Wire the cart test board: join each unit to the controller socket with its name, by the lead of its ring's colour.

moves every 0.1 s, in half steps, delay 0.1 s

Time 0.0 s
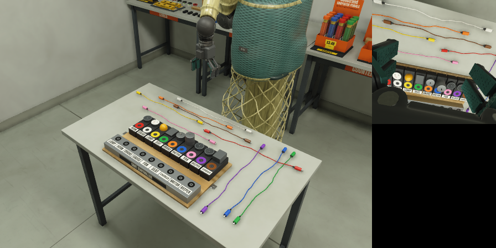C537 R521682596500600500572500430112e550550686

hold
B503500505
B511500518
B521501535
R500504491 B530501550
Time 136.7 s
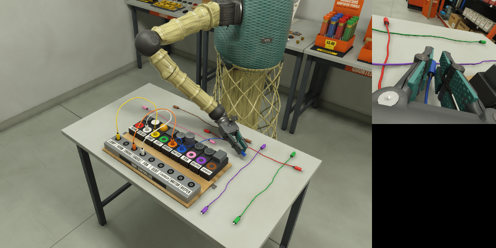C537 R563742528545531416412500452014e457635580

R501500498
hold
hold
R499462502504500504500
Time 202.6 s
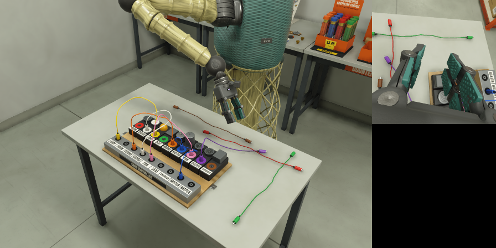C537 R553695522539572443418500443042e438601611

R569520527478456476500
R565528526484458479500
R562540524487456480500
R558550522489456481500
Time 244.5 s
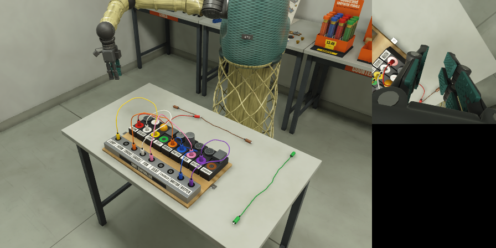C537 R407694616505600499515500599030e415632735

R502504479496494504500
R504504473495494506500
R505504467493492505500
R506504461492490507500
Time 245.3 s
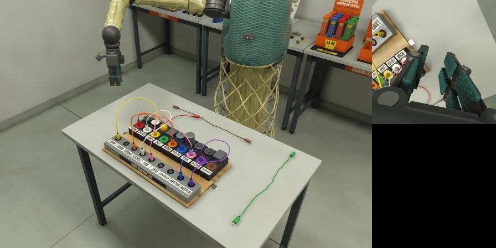C537 R411695600496599489502511599030e414624727

R526496437486482511500e500462460
R531494437485482513500e502454459
R532494435485480513500e504452455
R535494435485476513500e506452456
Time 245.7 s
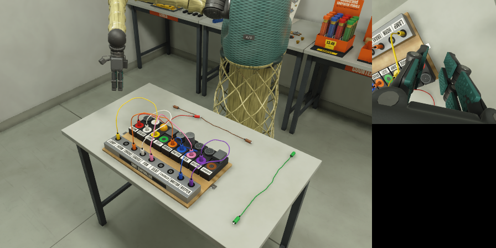C537 R415695587490597478486520597030e414614717

R537494434484474514500e508450457
R538494436484474514500e511444454
R538494441485472513500e515444452
R539492443485472513500e518444451
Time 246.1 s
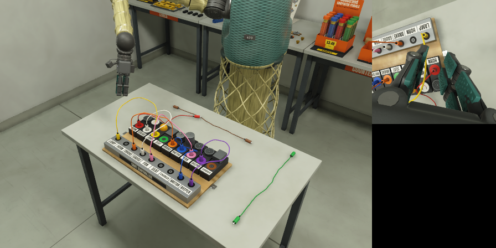C537 R423694573486593466466528590030e416602706

R542492447485470513500e521440452
R544492451485468513500e526436452
R546490456486470511500e528436452
R548488461486468511500e533434452
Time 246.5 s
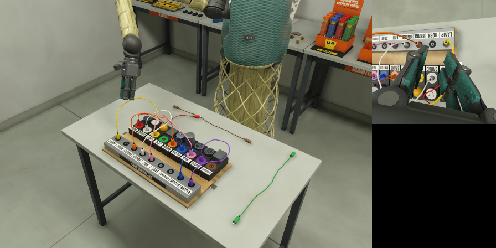C537 R432693561486587453444533576030e421589695

R547488468488468512500e536434453
R545490473488468510500e540436455
R544490479491466509500e544436457
R543488485491468509500e545436458
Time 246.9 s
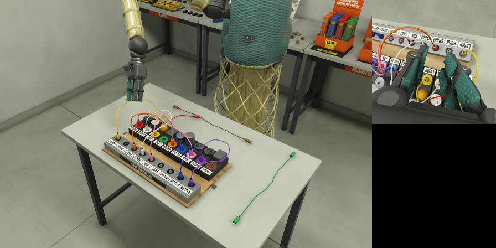C537 R441691555493581442425534557030e429575685

R541486489492470507500e548438461
R540486495495470506500e550440462
R537486502495470506500e553440464
R533484505495470506500
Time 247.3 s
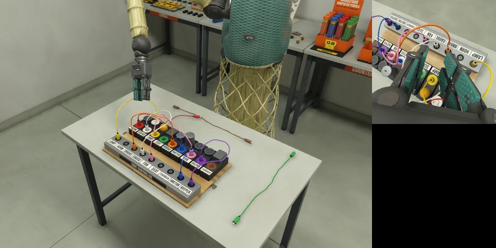C537 R450688553502578437412532536030e439562676

R531486509496472504500
R530484512498474504500
R528484516498476504500
R525484517498476504500e553458475
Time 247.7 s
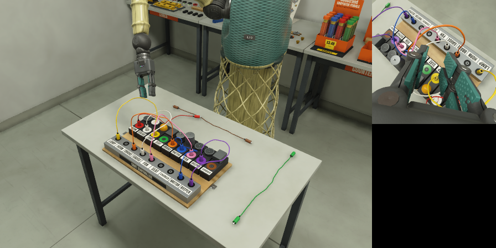C537 R456684555513576437406529516030e450550670

R522484520499478502500e556458472
R517482520501480503500e557460475
R517484520501482503500e550468480
R517484520502484501500e545470482
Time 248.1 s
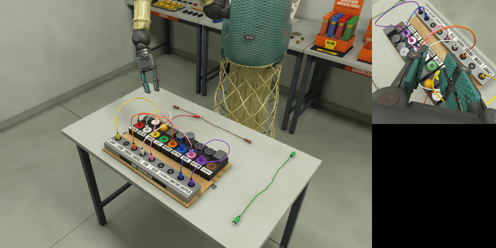C537 R461681560521576439404527501030e461541665

R515484519500486500500e541474485
R512486517500488500500e537478487
R508488515502490501500e532482489
R507488512502490501500e528484489
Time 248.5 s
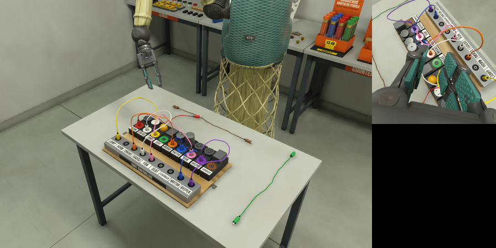C537 R463678564527576441404527491030e470536663

R508490511500492500500e522488491
R505492509500494500500e519490494
R504494506
R503496504500498500500
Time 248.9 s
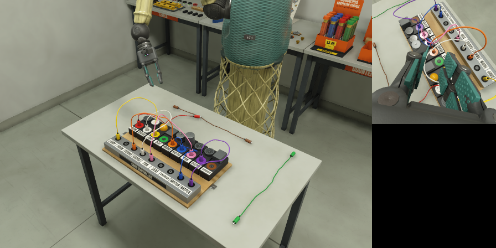C537 R464676566530577443405526486030e475533661

hold
hold
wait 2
R503500499
R505498498
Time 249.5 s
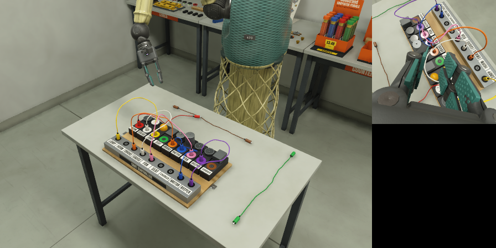C537 R465675566530577443405526485030e475532661

hold
hold
hold
R522480520497494501500
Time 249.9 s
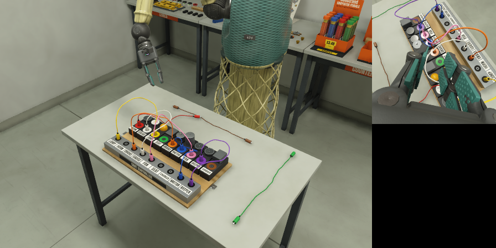C537 R465675566530577443405526485030e475532661

R546464543495486502500
R572468567489478504500
R587486581485472504500
R590498584482468500500
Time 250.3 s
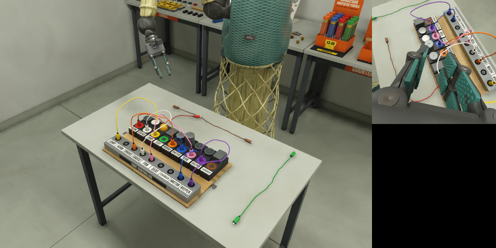C537 R477670577535574442407523473030e475528672

R586508583480464499512e432530593
R582528578479460497500e417554573
R577550574479458497500e399580551
R563574562478458494500e388606523
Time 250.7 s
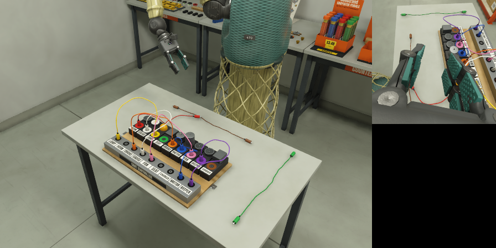C537 R495674594551565443418517445042e459535693

R547590550479460492500
R532598536482462491500
R523594525482464491500e421618466
R517588520485468490500e436612462
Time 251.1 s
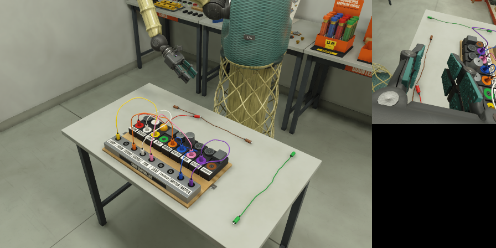C537 R504692604570553452438510422042e436560694

R512584517488472492500
R507582512488476492500
R505580507489476490500
R504580506491478491500
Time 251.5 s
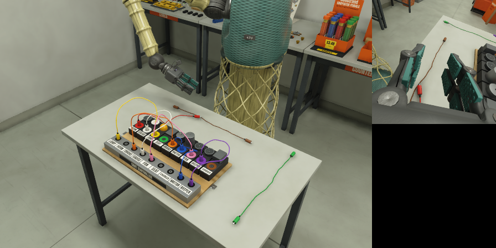C537 R507711607582543463456505410042e425582685

R502578505493480492500
R502580505493480492500e504562411
R501586503493482492500e524552378
R501588498493484492500e523564391
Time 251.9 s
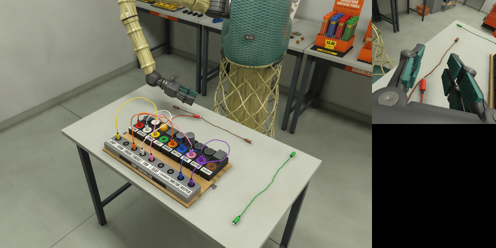C537 R506728609590535474472502404042e422599669

R503582499496488496500e511572432
R499568502497492496500
R498540504
R500512500
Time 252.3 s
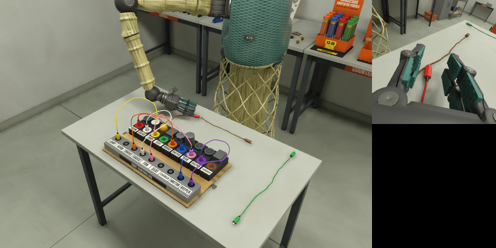C537 R506745609593530481480500402042e426614652

hold
hold
R502500501
R504502502500498500500
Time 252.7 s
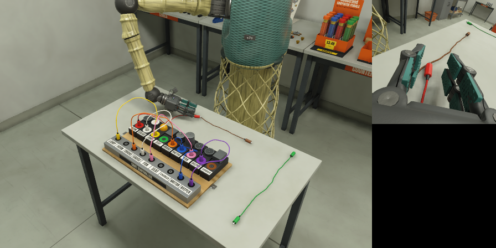C537 R506745608593531481480500402042e426615652

R507504504500494500500
R512504504499494502480
R511506501
R504510500
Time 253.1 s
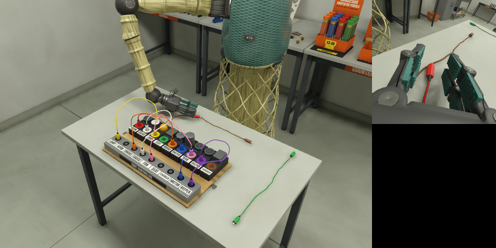C537 R508746609594531484483500401039e427615650

R503512499
R503510499
R505510498
R507510499
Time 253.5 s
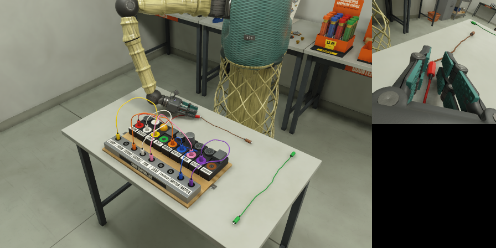C537 R508749609594531484483500401022e427618649

R507508499
R506506496
R500500500
hold
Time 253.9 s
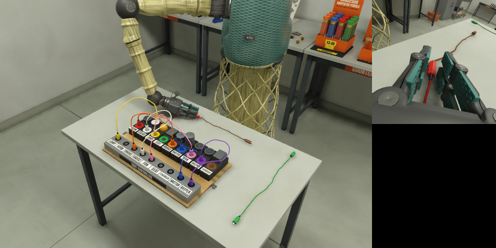C537 R509750609594531484483500401022e427619648

hold
hold
hold
hold
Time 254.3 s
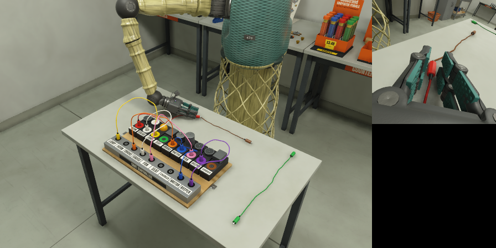C537 R509750609594531484483500401022e427619648

R500498500
R500498500500500500478
hold
hold
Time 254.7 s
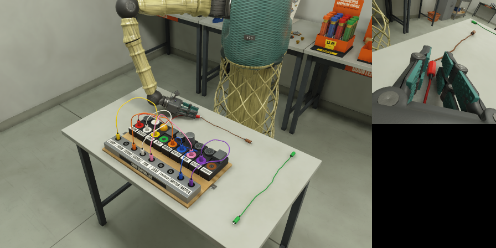C537 R509750609594531484483500401017e427619648

hold
R503492499
R502456501
R502422501
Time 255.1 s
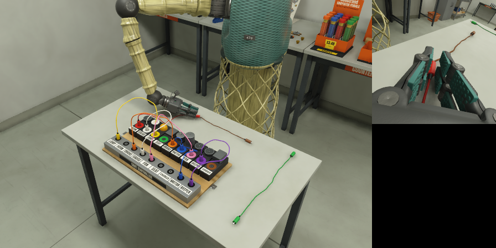C537 R509748609594531484483500401014e427618648

R502440501
R502478501
hold
R499502497
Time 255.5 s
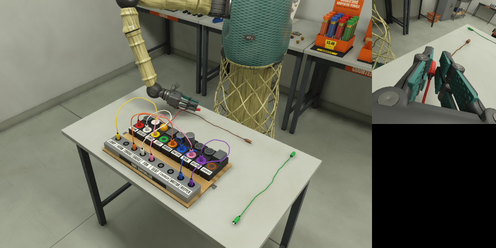C537 R509738609594531484483500402014e427609652

hold
hold
hold
R502498501
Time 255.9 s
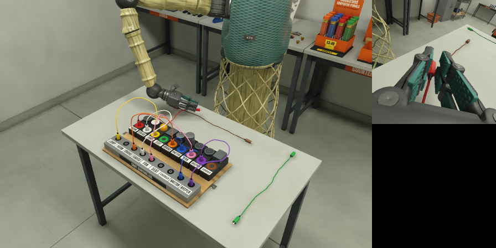C537 R509738609594531484483500401014e427609652

hold
R502500501
hold
hold
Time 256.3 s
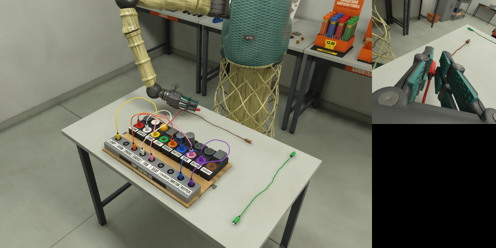C537 R509738609594531484483500401014e427609652

R500462500500504504500
R498426499502508510500
R496412500503512513500
R493414496505514513500e521396539
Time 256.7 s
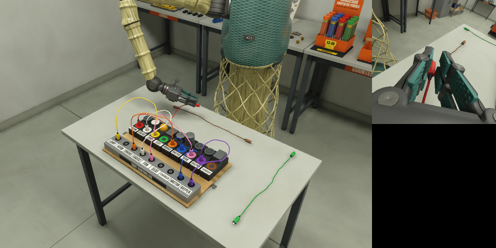C537 R509728609591536480478500402014e427600657

R485416490505516516500e552374508
R472418480506518519500e575358488
R460418472507522521500e574366508
R445424462510528525500e571380524
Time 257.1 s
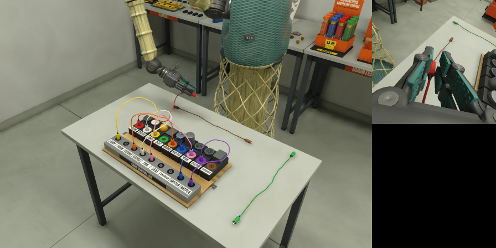C537 R504710606582548469465500406014e436574662

R430438457514532527500
R422456446517534529500
R419470438521536530500
R423482435523536531500
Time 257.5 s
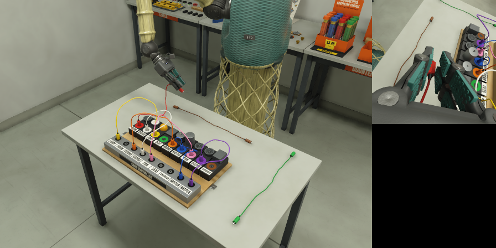C537 R488698596562567458444500417014e452550665

R423488435525536530500
R426494432527538527500e607464414
R426496428528538525500e597480416
R425498425529536523500e595494411
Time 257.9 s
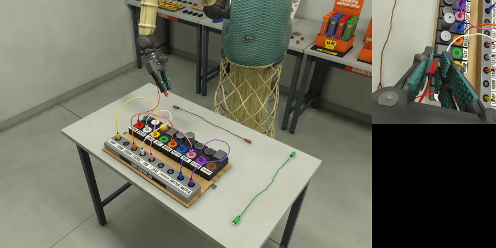C537 R471695582535585460423501436014e474538652

R426500423530536521500e604510397
R431500419531536520500e608528386
R434502416531534518500e606546380
R435504414533534514500e608572371
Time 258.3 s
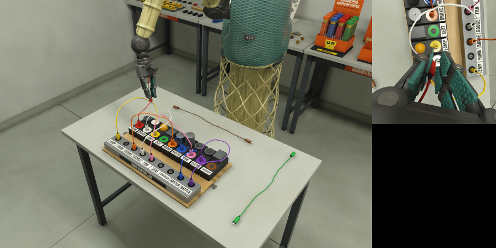C537 R455694565513596474409501459014e496540631

R433506414532534511500
R436508408531532509500
R440510406530530506500
R440518408530528506500
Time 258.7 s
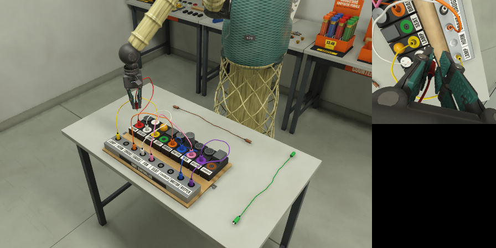C537 R441694546502600496401502483014e516559605

R440528410529526505500
R446548420526524502500
R453566432522522500500
R464588451521522499500
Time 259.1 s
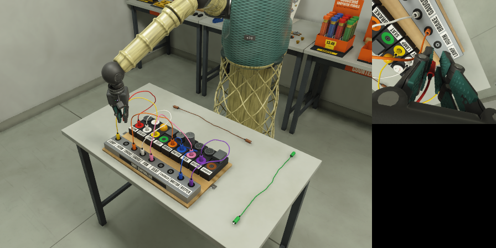C537 R428700528501598517400501503014e513588589

R478610471521522497500
R493620496517516497500
R501616521510510498500
R509586540
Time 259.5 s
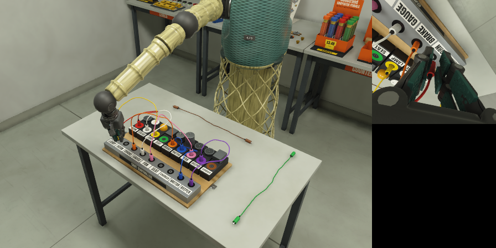C537 R424722523506595530401501516014e499619585

R514548554
R512516544
hold
hold
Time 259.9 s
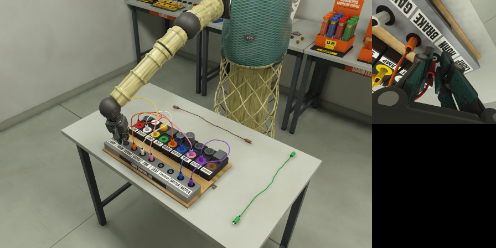C537 R426731532506595530402501518014e501620584

hold
hold
hold
hold
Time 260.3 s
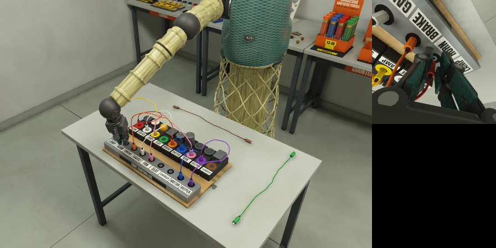C537 R425732532506595531402501518014e501620584

R500498500
hold
hold
hold
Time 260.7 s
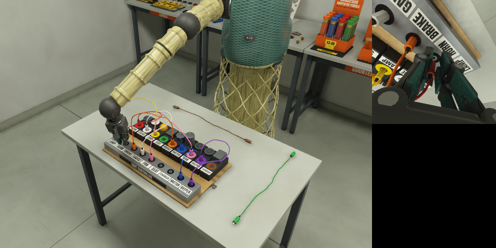C537 R425732532506595531402501518014e501620584

hold
R501504503501500498500
R497510505
R497512505
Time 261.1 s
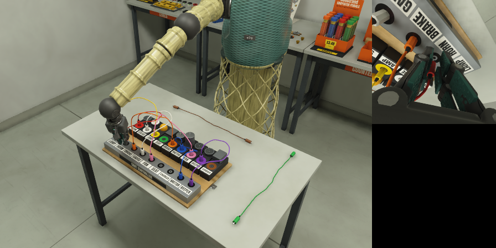C537 R425732532507595531402501518014e501621585

R498510504
R502508501
R502508501
R502508501
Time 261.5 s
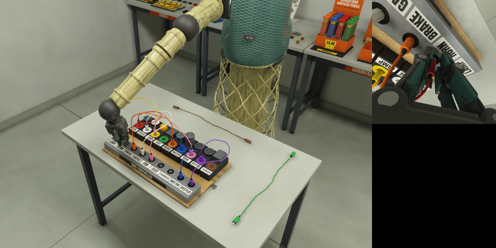C537 R425735533507595532402501518015e500622585

R502508501
R502510501
R502512501
hold
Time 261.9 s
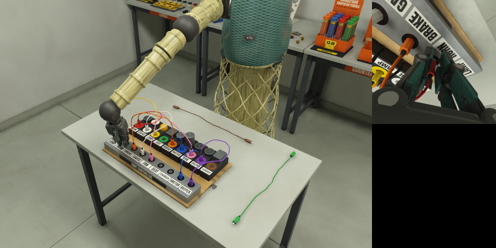C537 R425735533507595532402501517014e500623585

hold
R502518501
R502524501499500497500
R502526501
